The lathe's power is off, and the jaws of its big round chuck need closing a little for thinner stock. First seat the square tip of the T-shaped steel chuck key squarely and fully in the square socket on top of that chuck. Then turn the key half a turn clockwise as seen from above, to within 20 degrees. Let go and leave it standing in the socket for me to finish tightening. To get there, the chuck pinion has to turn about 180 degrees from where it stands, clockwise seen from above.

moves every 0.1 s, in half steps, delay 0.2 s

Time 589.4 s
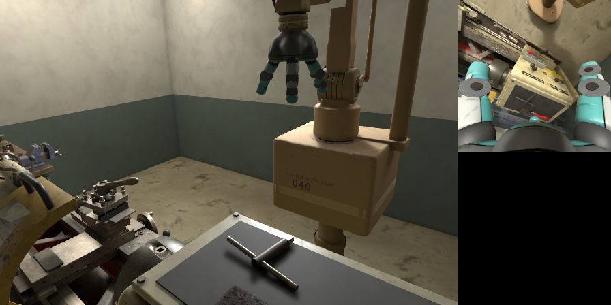C520 R533523416500600500576500435133t500420620i570540620m430540620e590444505

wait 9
R500500498500502500500
R495500488500512500500t500504500i497498500m503498500
R490500475500526500500t500507500i494496500m506496500
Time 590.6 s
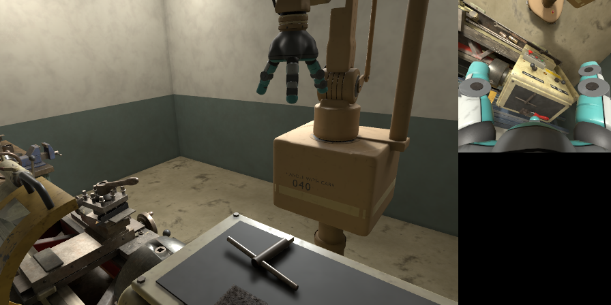C520 R533523416500600500576500435133t500420620i570540620m430540620e590444505

R485502459500538500500t500510500i491495500m509495500
R481504447502548502500t500511499i491495499m509495499
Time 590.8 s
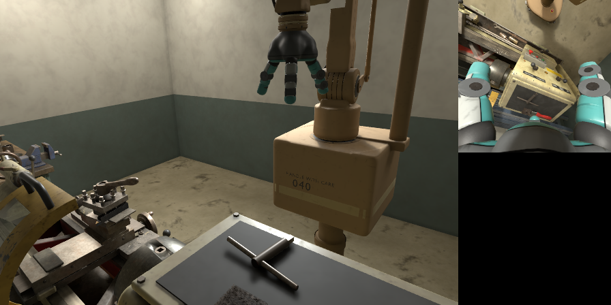C520 R532523414500600500570500428133t500423620i566538620m434538620e589444502

R478508439502554502500t500511499i491495499m509495499
R476510435500558502500t500511499i491495499m509495499
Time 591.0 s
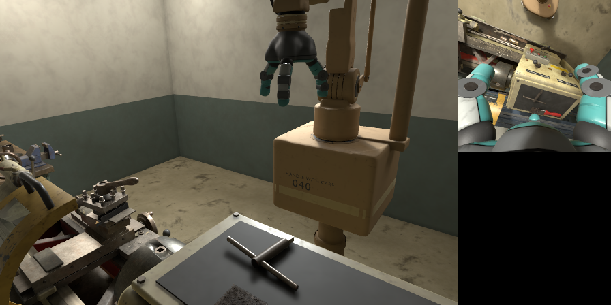C520 R530523408500600501556501417120t500430620i561535620m439535620e586444497

R476512433500560502500t500511500i491495500m509495500
R476514433500560502500t500511500i490494500m510494500
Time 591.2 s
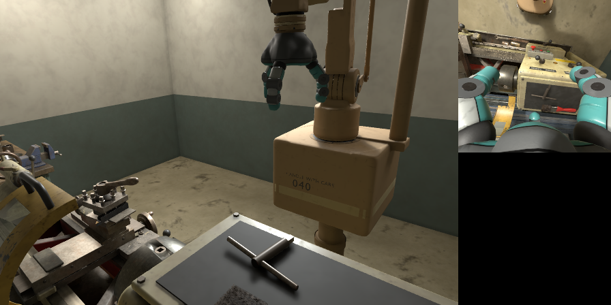C520 R528525401499600502537502407107t500436619i556532620m444532620e582445491

R476518435500560502500t500512500i489494500m511494500
R476520435498560504500t500512499i490494500m510494500
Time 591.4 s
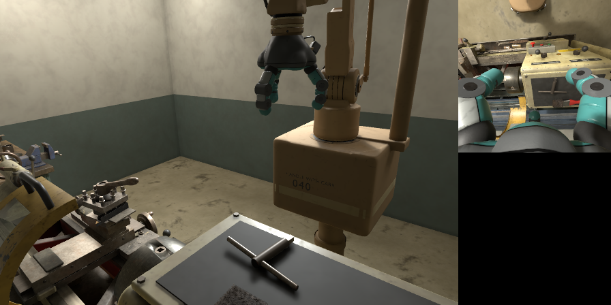C520 R525526394499600502515502401096t500443619i551529620m449529620e578447484

R476522435498560504500t500512496i490494497m510494497
R478522437500560502500t500512494i490494495m510494495
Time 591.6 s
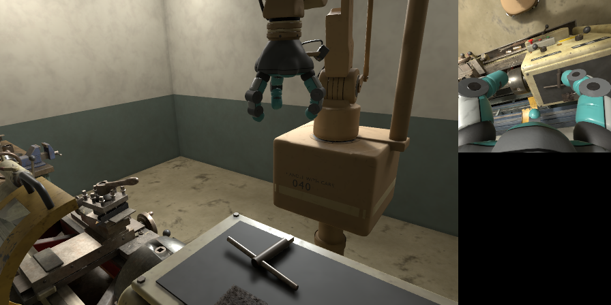C520 R523528388499600503497503400085t500448619i546527620m454527620e576448480

R478524439500560502500t500511493i490494493m510494493
R478526439498560504500t500506496i490494492m510494492
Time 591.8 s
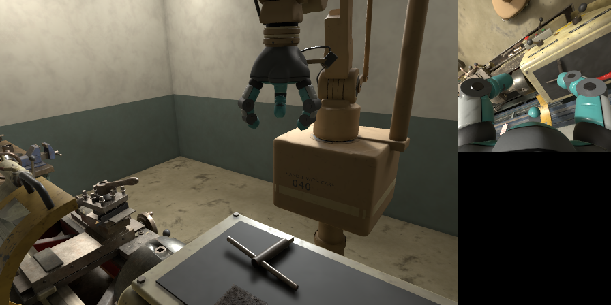C520 R520531380498600503469502405068t500457616i539523618m461523618e571453470

R478528443498560504500t500505496i495497496m505497496
R481528445498560504500t500505497i496498496m504498496
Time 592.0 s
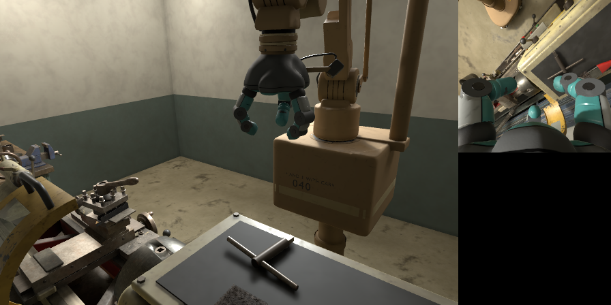C520 R517534373497600504449502414056t500462613i534519613m466519613e569456464

R483528449498560504500t500502499i498499499m502499499
R483528451498560504500t500507496i490494494m510494494
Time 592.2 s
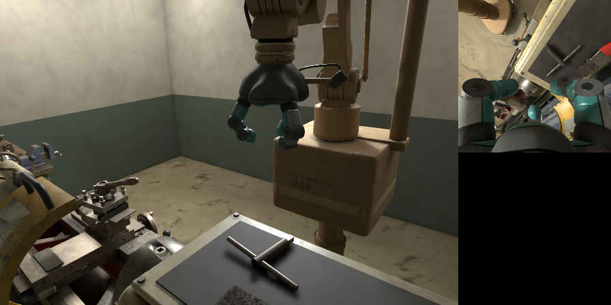C520 R515537367497600504431501428051t500465611i531518611m469518611e566461458

R483530455498560504500t500501499i498499499m502499499
R483530459498560504500t500506496i494497496m506497496
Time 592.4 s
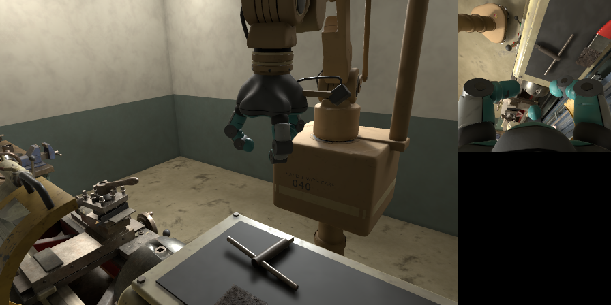C520 R513540361496600505416499445046t500466610i529517610m471517610e564465453

R486530463498560504500t500499501i502501502m497501502
R488528467498560504500
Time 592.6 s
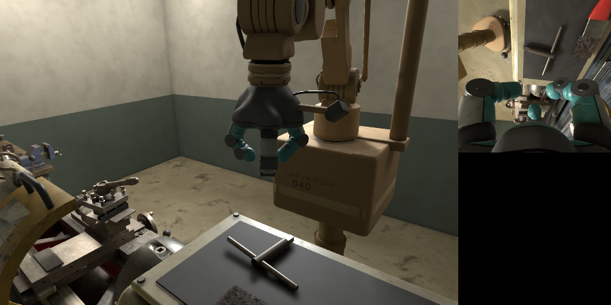C520 R512543358496600505408498461040t500468609i526515608m474515608e563467451

R490528473496560504500t500497502i503502502m497502502
R493528476496558504500
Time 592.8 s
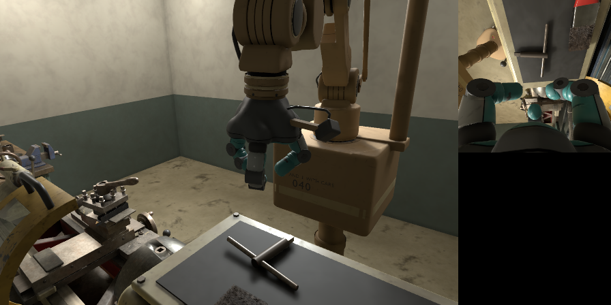C520 R510547353496600506401497488041t500469609i526515609m473515609e560474445

R495526484498550504500
R497522488498540504500
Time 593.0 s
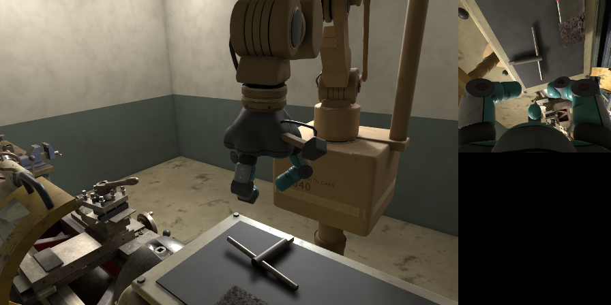C520 R509550350495600506401495510044t500467610i528516610m472516610e559477443

R498520492498526502500
R498518496500514502500
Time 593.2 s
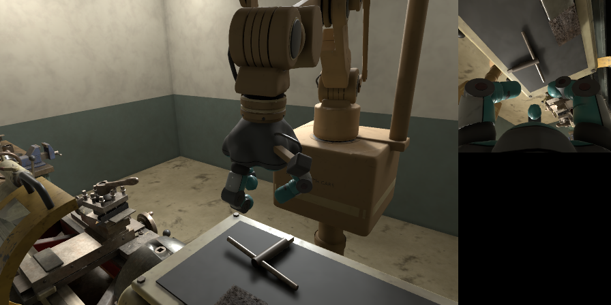C520 R508553348495600506404494526045t500467610i528516610m472516610e559479441

hold
R500502500
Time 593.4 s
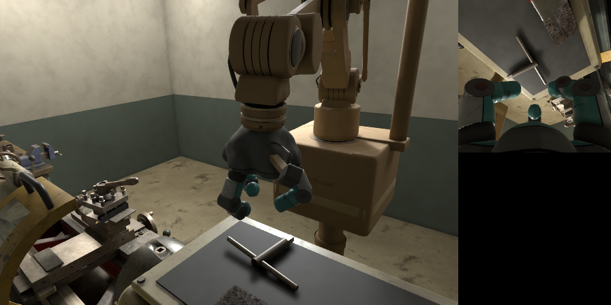C520 R508555348495600506405493531045t500467610i528516610m472516610e558480440

hold
hold
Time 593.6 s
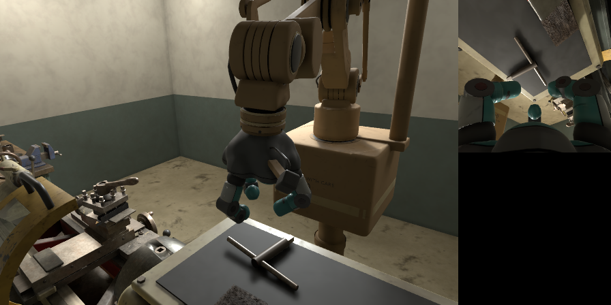C520 R508555348494600506405493532045t500467610i528516610m472516610e558480440

hold
R504522500t500502500i498499500m502499500
R506546500t500502499i498499499m502499499
R506564500t500506497i493496496m507496496
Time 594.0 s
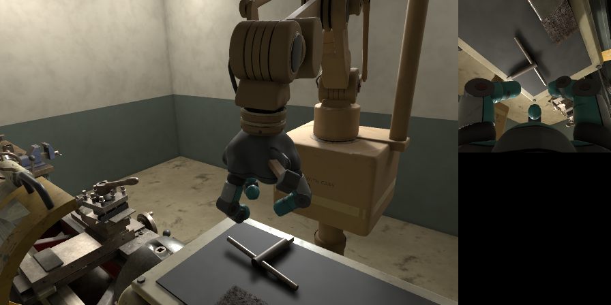C520 R508556348494600506405493532045t500467610i528516610m472516610e558481439

R502572502t500501499i499499499m501499499
R500570504t500504498i495497497m505497497
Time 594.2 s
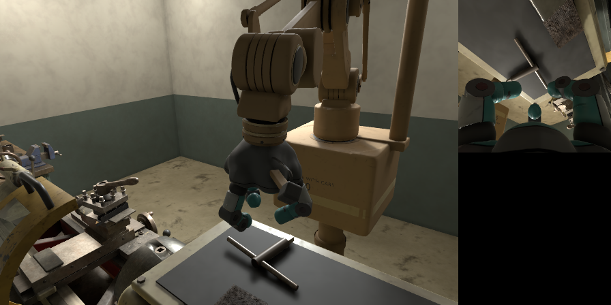C520 R509562348494600506405493532042t500469609i527516609m473516609e558483438

R498560504t500499502i502501502m498501502
R498546504
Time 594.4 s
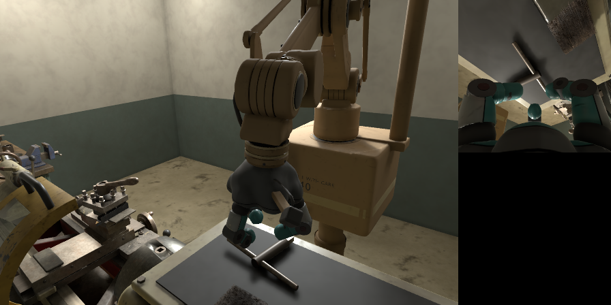C520 R509570348494600506405493532037t500471608i525514608m475514608e557485437

R498534504
R500520502
